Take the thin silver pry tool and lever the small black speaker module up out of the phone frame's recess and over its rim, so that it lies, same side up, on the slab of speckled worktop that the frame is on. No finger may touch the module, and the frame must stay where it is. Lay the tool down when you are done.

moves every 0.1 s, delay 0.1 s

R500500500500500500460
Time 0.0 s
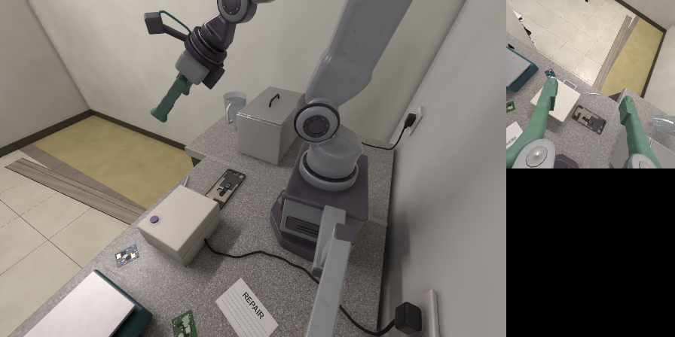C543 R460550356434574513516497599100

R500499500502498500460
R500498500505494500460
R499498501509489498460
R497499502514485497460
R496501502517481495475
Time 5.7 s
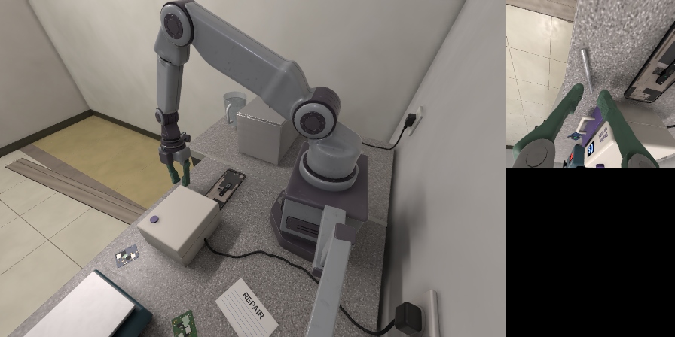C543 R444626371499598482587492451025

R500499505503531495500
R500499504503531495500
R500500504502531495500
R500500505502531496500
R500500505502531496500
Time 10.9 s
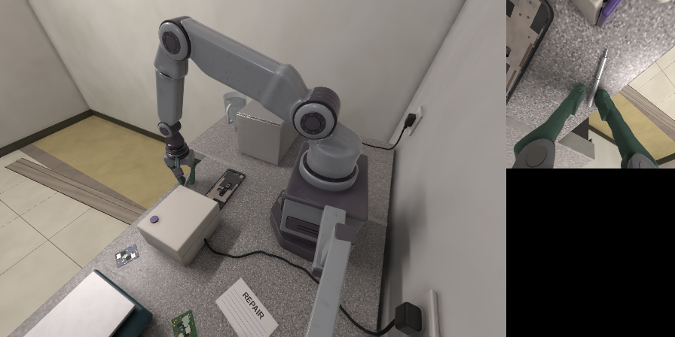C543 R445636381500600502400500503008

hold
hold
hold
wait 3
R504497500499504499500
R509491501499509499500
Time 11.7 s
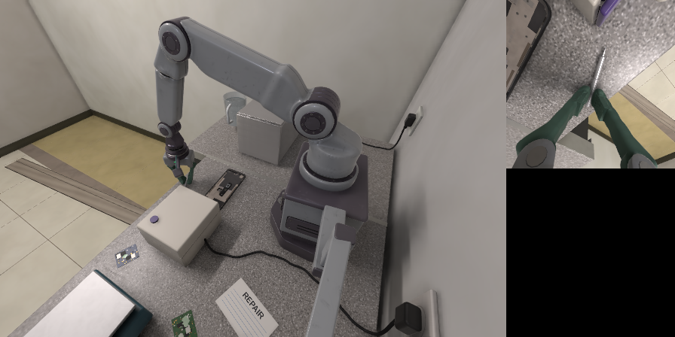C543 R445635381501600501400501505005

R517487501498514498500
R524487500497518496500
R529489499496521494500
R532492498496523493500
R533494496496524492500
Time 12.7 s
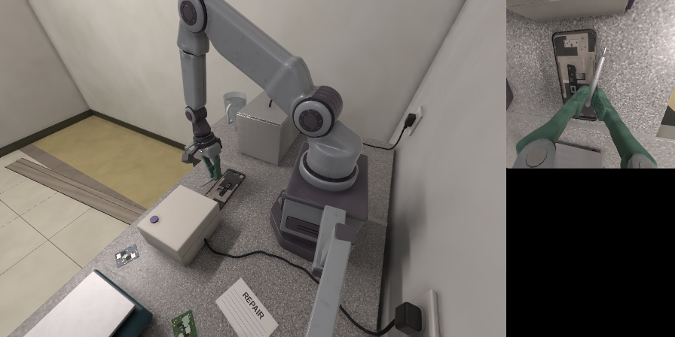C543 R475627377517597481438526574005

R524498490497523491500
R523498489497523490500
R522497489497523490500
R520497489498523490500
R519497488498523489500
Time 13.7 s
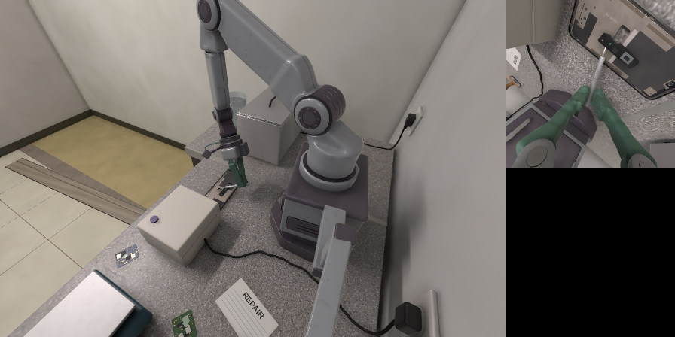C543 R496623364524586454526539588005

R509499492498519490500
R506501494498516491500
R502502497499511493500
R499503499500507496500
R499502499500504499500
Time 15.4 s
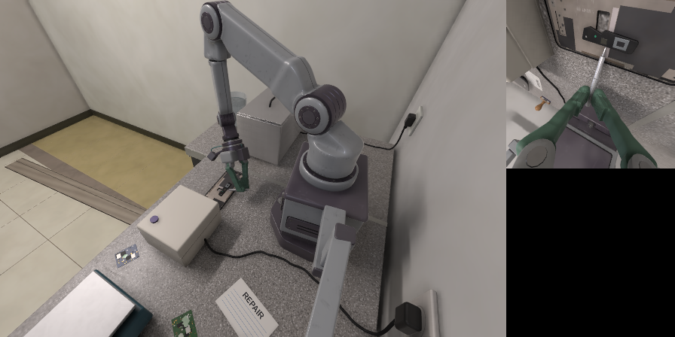C543 R495626362522580445559534573005

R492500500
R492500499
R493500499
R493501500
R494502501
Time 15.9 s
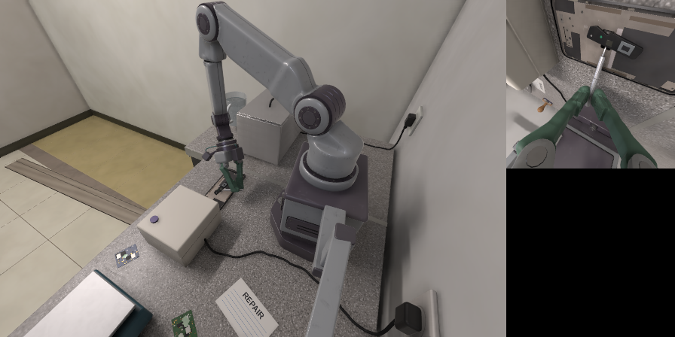C543 R490626362522580445559534573005

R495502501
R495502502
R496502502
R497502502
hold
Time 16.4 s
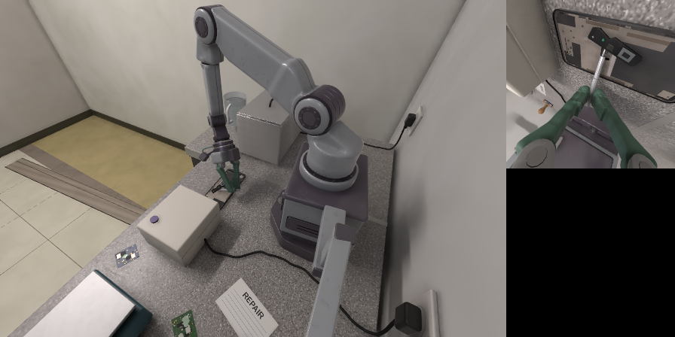C543 R488627362522580445559534573005

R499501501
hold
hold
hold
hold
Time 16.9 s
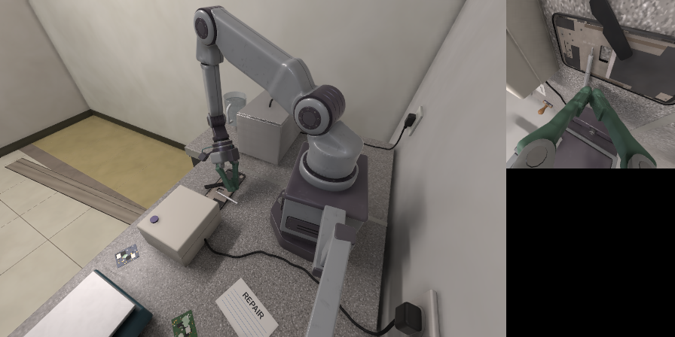C543 R488627363522580445559534573000

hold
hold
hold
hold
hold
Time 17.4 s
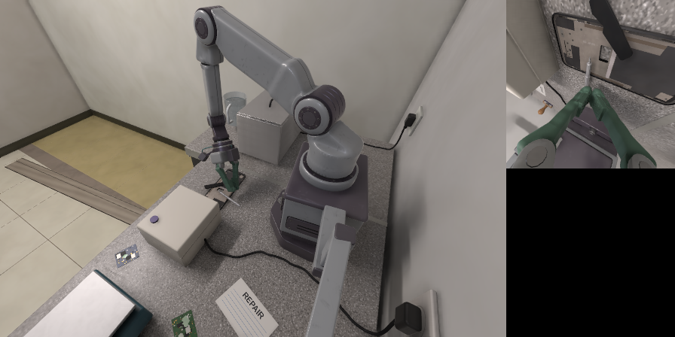C543 R488627363522580445559534573000

R500499499500502501524
R499498498501504503500
R499498497502506505500
R500498496503507505500
R500500495505507505500
R500501495507505505500
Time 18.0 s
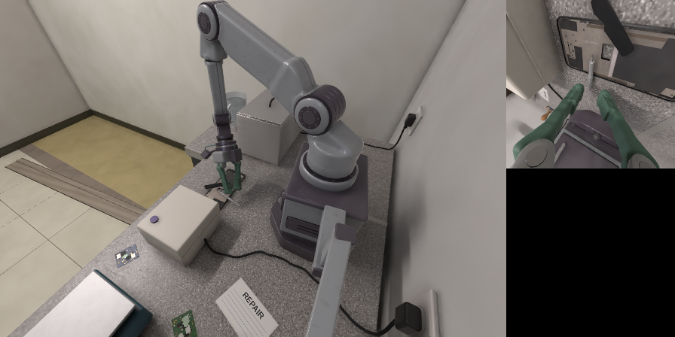C543 R488626361511584446563536568024

R501501495509502503500
R501502495510499501500
R501503495511496500500
R502504495511494499500
R502505496510493498500
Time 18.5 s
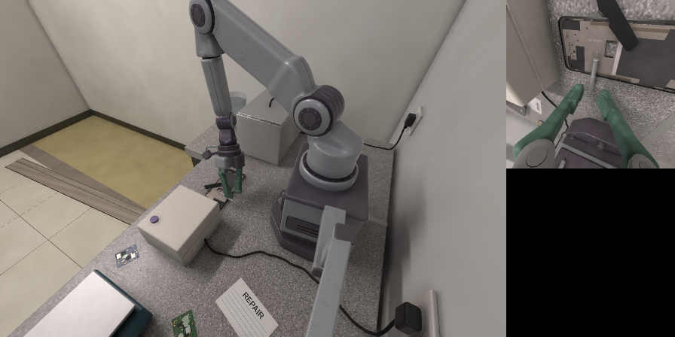C543 R488628358507592461562527573024

R502506496509493498500
R501505497506495498500
R501504499504497498500
R500503500
R500501500500499500500
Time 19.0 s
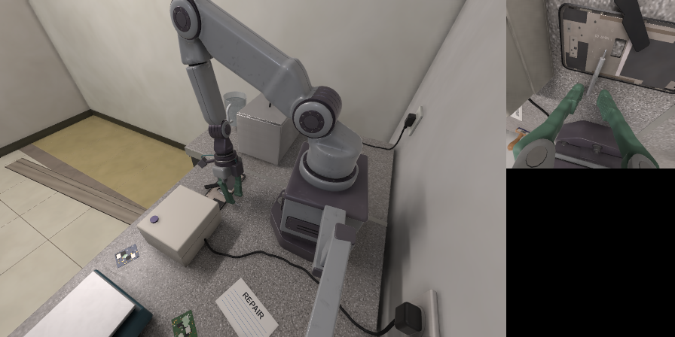C543 R489630357514596476555513583024

hold
hold
hold
R500501499500501500500
R500503499
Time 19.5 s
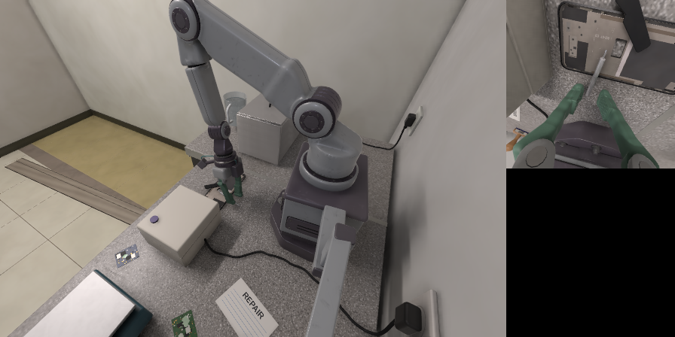C543 R489631357514596475554514583024

R500505498500501500500
R499506499
R500505499500501500500
R500505499
R500505499
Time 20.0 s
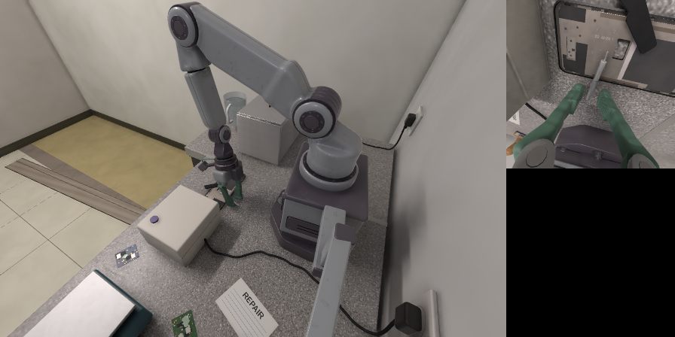C543 R488634356513596475556514582024

R500504500
R500500500
hold
hold
hold
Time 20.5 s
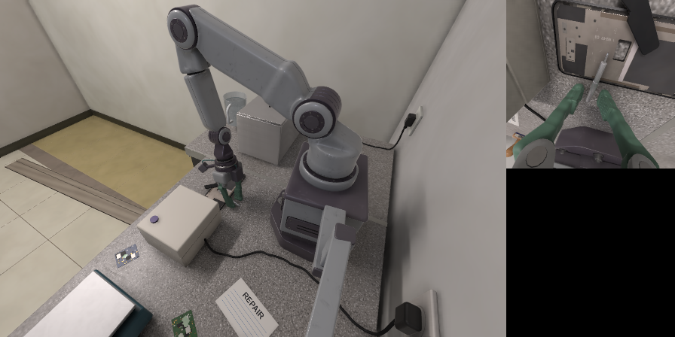C543 R488634356513596475556514582024

hold
hold
R500502500
R500503500500501500476
R500504500
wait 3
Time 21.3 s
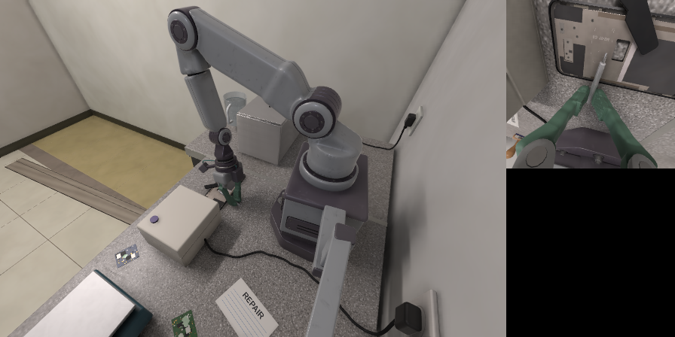C543 R488635356513596475556513581006

hold
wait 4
R500498500499498501500
R500494502497497503500
R500491505495495504500
R500489507494493505500
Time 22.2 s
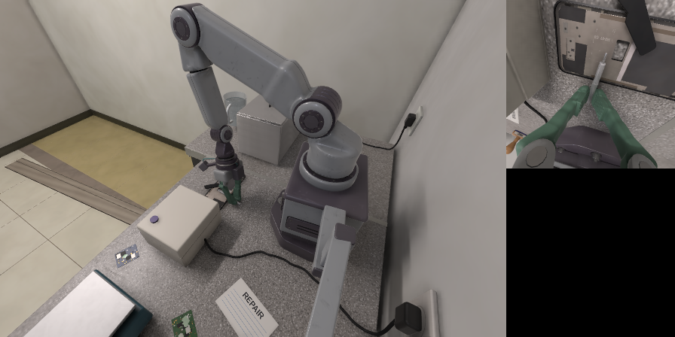C543 R488632357511595472552519583006

R499490509494491506500
R500493511494489506500
R500495512494487505500
R500496513495486504500
R501498515497484504500
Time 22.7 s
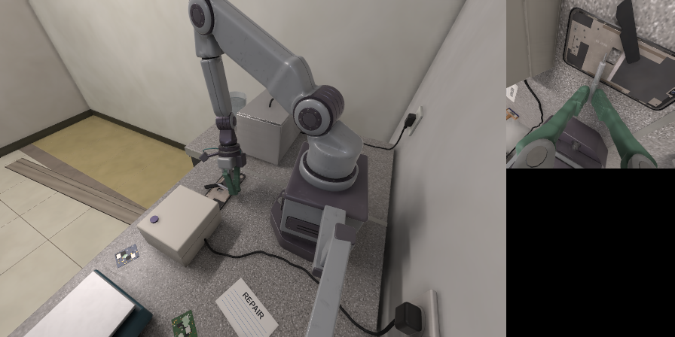C543 R489628363508593463530533589006

R501498515498482503500
R500499516499480502500
R499499517500479501500
R499500519502477500500
R498500520504476499500
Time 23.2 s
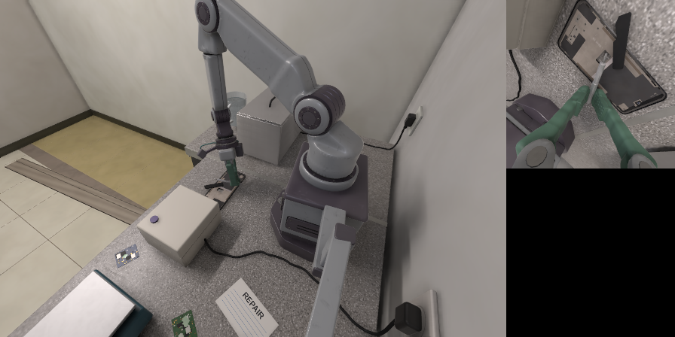C543 R489628372517592466498535594006

R496500520505474498500
R495500520506473498500
R493501520507473497500
R492501519508474496500
R490501518509474496500
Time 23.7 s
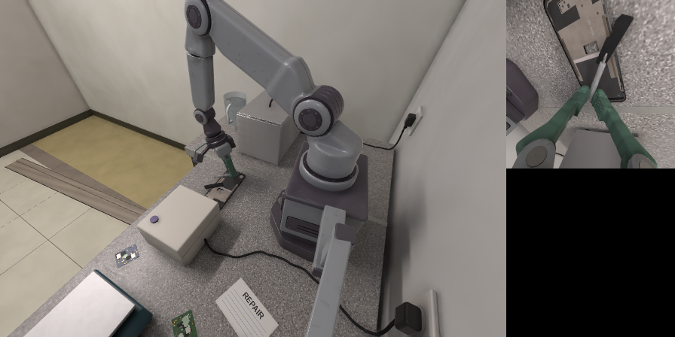C543 R486628384535593492450525583006

R489501517509473496500
R488500516509474496500
R486500515510474496500
R485501513510474496500
R484501511509474496500
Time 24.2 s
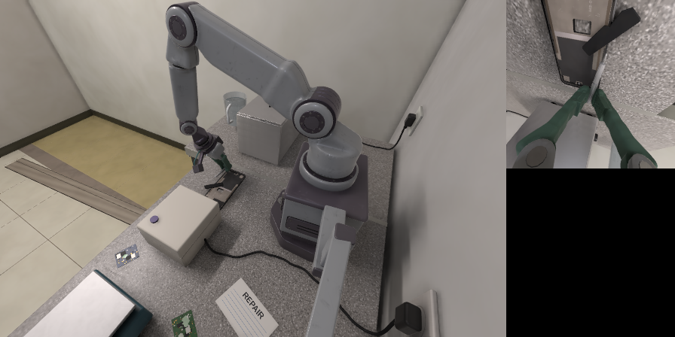C543 R479628392538589524420519557006

R483501510509474496500
R483502508509474496500
R484503504507477497500
R487505500505480498500
R491505499503486498500
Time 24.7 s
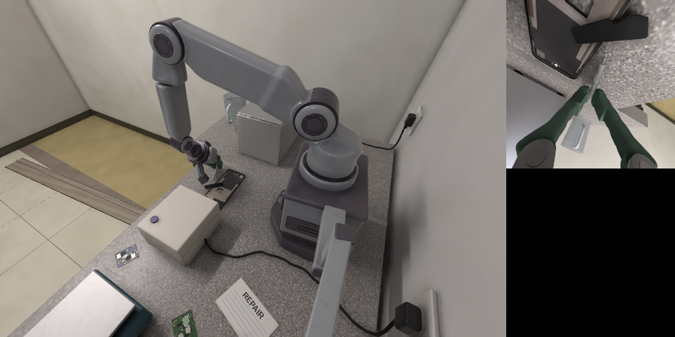C543 R469630396524581554403519514006

R494503499502491499500
R496501499
R499501500500499500500
hold
hold
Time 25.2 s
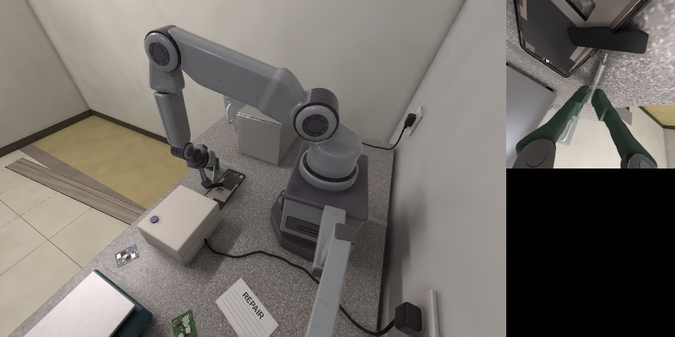C543 R467631396520580557402520506006

hold
R499501499500499500500
R498502498
R499502496500499500500
R500501495
R500500494
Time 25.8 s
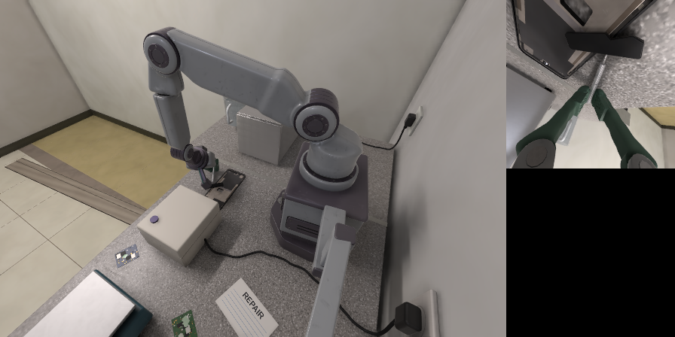C543 R467632394519580557402520505006

R500500494
R500500497498500500500
R500499500496500500500
R501498501495500500500
R501498500496500500500
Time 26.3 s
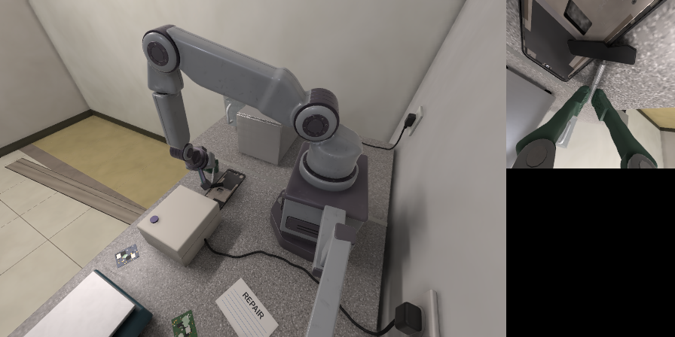C543 R467631393519582554402520504006

R501499499496500500500
R501499498496500500500
R501499497496500500500
R501499497496500500500
R502499496
